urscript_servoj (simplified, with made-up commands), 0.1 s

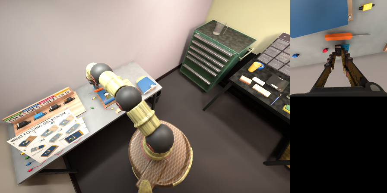R joints 10 62 21 53 -19 17 34, 884 -175 63, 43 -17 -89, 44 90 3, 20. Torso joints 419. Base. Camera 26 135 1046, 31 -42 -85, -80 -59 1
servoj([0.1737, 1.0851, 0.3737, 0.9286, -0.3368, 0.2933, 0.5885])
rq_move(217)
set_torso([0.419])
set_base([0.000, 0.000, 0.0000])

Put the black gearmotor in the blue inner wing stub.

servoj([0.2199, 0.9574, 0.3913, 1.1119, -0.0724, 0.2577, 0.2575])
rq_move(235)
set_base([0.000, 0.000, 0.0003])
